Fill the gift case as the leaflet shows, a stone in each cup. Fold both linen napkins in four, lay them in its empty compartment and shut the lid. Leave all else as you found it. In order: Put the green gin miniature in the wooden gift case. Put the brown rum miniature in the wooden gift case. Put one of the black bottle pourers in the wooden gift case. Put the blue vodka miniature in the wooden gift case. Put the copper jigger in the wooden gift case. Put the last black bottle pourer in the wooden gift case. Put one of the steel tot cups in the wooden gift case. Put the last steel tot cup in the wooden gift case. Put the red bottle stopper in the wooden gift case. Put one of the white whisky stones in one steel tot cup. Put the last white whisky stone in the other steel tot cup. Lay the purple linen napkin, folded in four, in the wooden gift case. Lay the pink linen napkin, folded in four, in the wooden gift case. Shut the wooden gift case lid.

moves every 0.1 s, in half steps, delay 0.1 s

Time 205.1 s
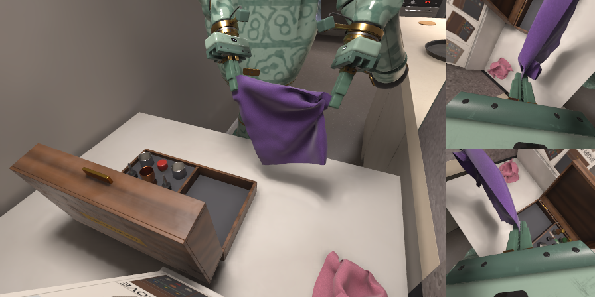C540 R504576393516574435426465443002e447483447 L554575368465584457509548587002e613581423

L503500501
hold
hold
hold
R502498499500500500538
R506498498
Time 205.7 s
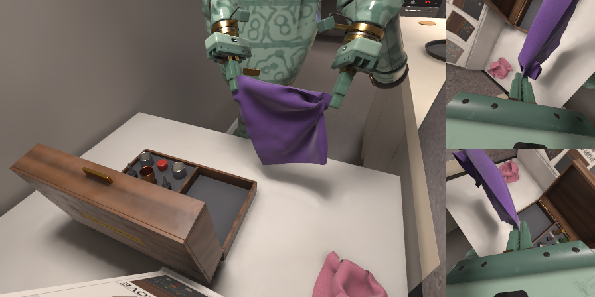C540 R504576393516574435426465443002e448483447 L555576368465584457509548587002e613581423

hold
R503500501
hold
R501500502 L498498501501500502500
R501504504498500494500 L495496498502496506500
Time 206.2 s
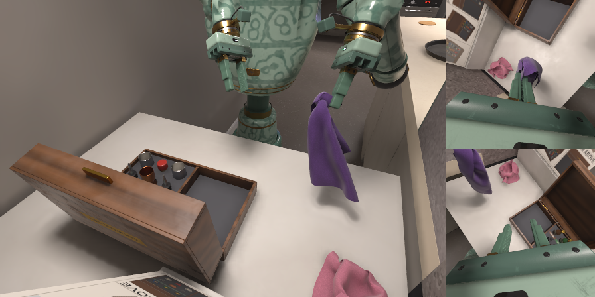C540 R505576393516574435426465443040e448483447 L555576368465584457509548587002e613581423

R504510505497502491500 L492496495506492511500
R510514505493504486500 L487494492508486516500
R518518504491504480500 L483490489509482520500
R521520505491502480500 L483488487510480522500
R521520505491502480500 L484490486513480523500e478508497
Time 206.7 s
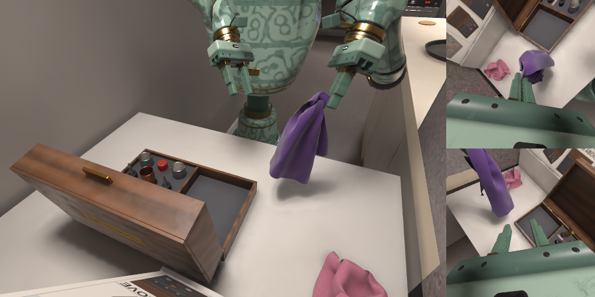C540 R507579394523568430420472447040e443492444 L552574366459581459492542590002e611582422

R520520503491504480500 L485490488513480523500
R520522503491504480500 L483490487511480524500
R521520505491504480500 L483490487510480522500
R521520505490504478500 L484490486512478521500
R521518505491502480500e492564495 L483490489513480523500
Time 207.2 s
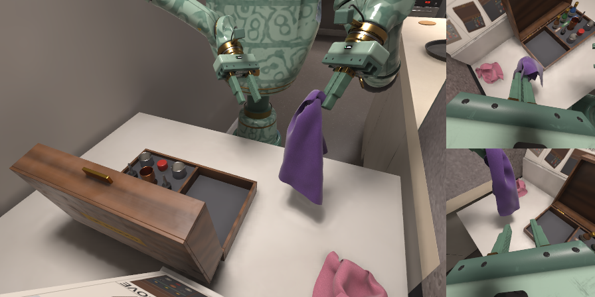C540 R513585394531557424414483452040e437510440 L547572362451577459467527590002e606583422

R520518503491502480500e492560496 L483488487511480524500
R521520505491504480500e495566498 L484490486510480522500
R519520506491504480500e498568501 L484492486510480522500
R516514503491502482500 L485488488509482520500
R514514503493502486500 L490490491508484516500
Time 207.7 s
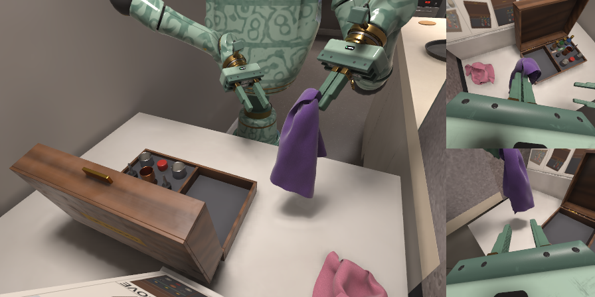C540 R518590395538543418410495456040e435527439 L542569358443570457447509584002e600585422

R512510504494502489500 L492494495507488512500e481506500
R510508503497500491500 L494496496505492509500
R503504501498500494500
hold
R501498502
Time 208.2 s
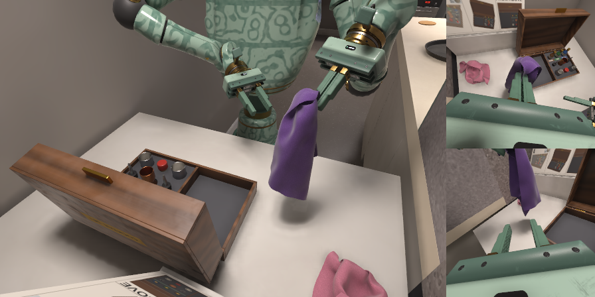C540 R520593395540537416410501457040e435537440 L541568357441567455440500580002e596586422

hold
hold
hold
hold
hold
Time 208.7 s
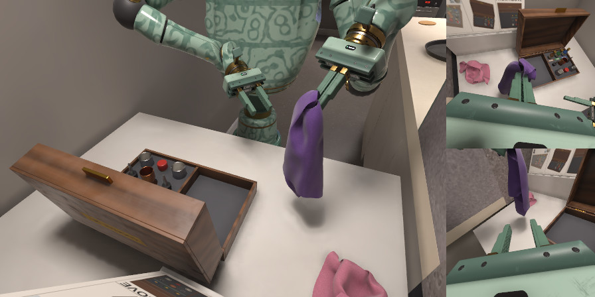C540 R520593396540537416410500457040e435537440 L541568357441567455440500580002e596586422

hold
hold
hold
hold
hold
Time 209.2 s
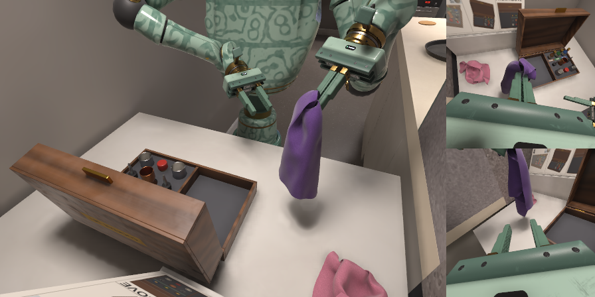C540 R520593396540537416410500457040e435537440 L541568357441567455440500580002e596586422

hold
hold
hold
hold
hold
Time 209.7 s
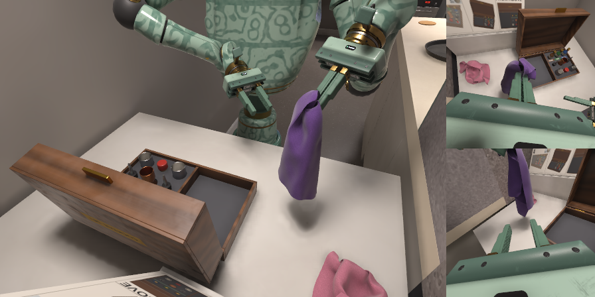C540 R520593396540537416410500457040e435537440 L541568357441567455440500580002e596586422

hold
hold
hold
hold
hold
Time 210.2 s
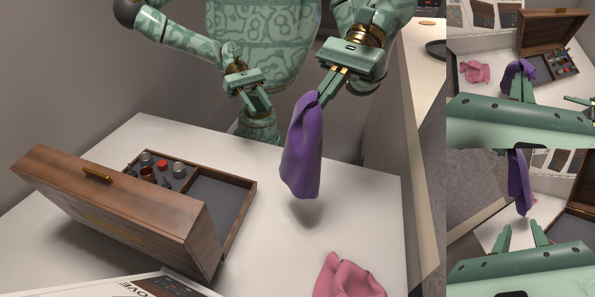C540 R520593396540537416410500457040e435537440 L541568357441567455440500580002e596586422

hold
hold
hold
hold
hold
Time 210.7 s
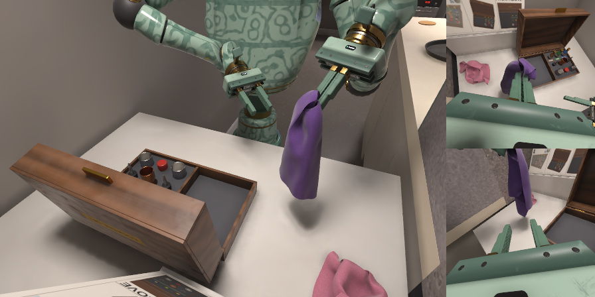C540 R520593396540537416410500457040e435537440 L541568357441567455440500580002e596586422

hold
hold
R505500490497496499492
R509500478497490497500
R512500468497484497500
R514500461494478496500e503482497
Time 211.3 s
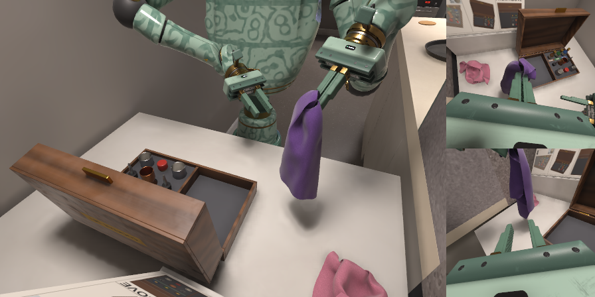C540 R521593392544535418412501453032e435536440 L541568357441567455440500580002e596586422

R517498458494476494500
R519498459494478494500
R517498460494478496500e492524507
R517498458494476496500e494528506
R515498459494476494500e499530504
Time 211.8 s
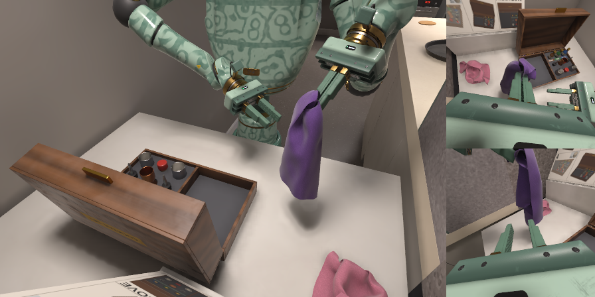C540 R526593380562528427424501436032e435536440 L541568357441567455440500580002e596586422

R518498462494478494500e501540508
R516498467494480496500e499558515
R511498473496484495500e499562520
R507498478496488495500e502558518
R503500484497492497500e504548516
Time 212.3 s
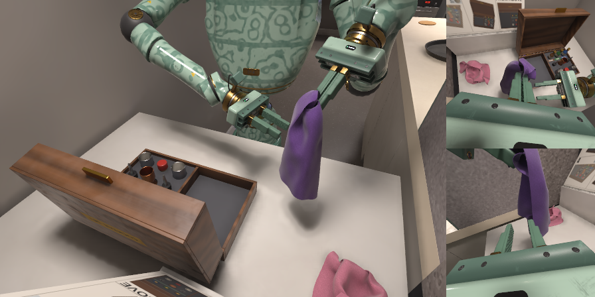C540 R530593371576522438437500423032e436548443 L541568357441567455440500580002e596586422

R500502489e502530512
Re501512504 L500498500
R501498502500500500500
hold
hold
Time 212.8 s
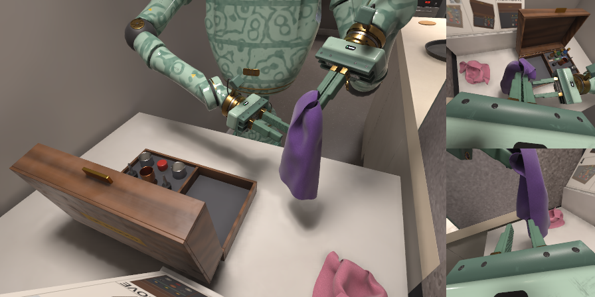C540 R530593369577521440438500421032e436554445 L541568357441567455440500580002e596586422

hold
hold
hold
R503498501
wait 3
R501498502e500512506
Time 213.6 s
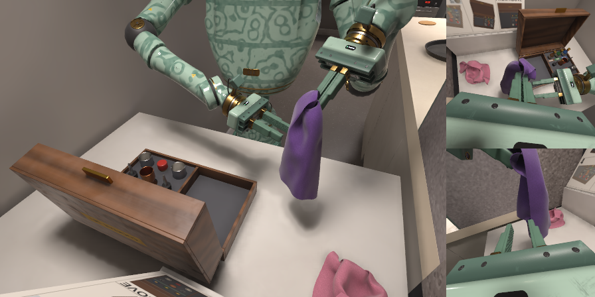C540 R530593369577521440439500421032e436554445 L541568357441567455440500580002e596586422

Re499528515
Re500534517
R501500502500500500503
R505500502e502528512
R511502500497498499500e512538517
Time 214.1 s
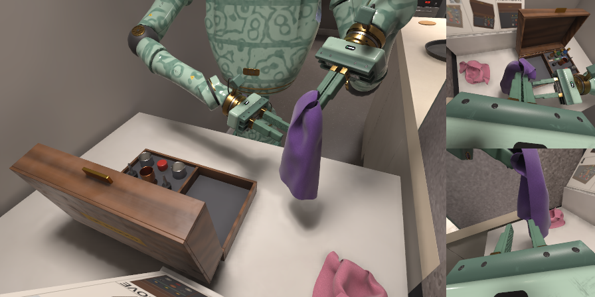C540 R530593369577521440438500421035e436559447 L541568357441567455440500580002e596586422

R517504500497496499500e521542516
R520506497e526542514
R518508491e529536511
R519508487500500500500
R513504483
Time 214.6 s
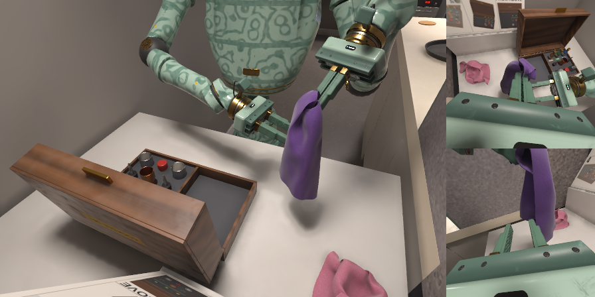C540 R534595368578520441440500420035e442570451 L541568357441567455440500580002e596586422

R503502480
R496500476
R493500475
R496498478
R503500480
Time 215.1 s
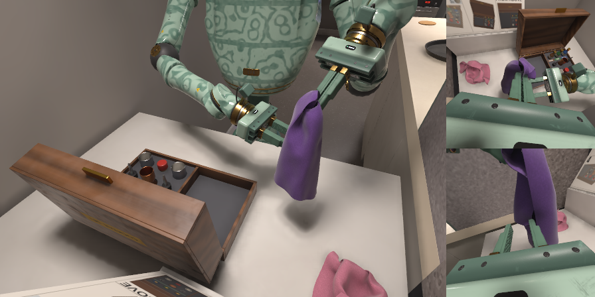C540 R535596362578520441440500420035e449574451 L541568357441567455440500580002e596586422

R513500483
R518500485
R519500487
R517500488
R514500491
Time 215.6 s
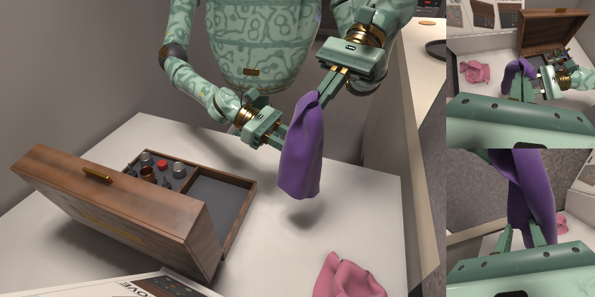C540 R538596357578520441440500420035e456574449 L541568357441567455440500580002e596586422

R511500494
R506500498
hold
R500498500
hold
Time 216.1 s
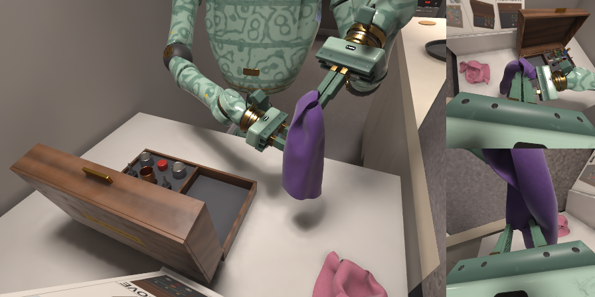C540 R540597356578521441440500420035e460574448 L541568357441567455440500580002e596586422

hold
hold
R501500502500500500497
hold
hold
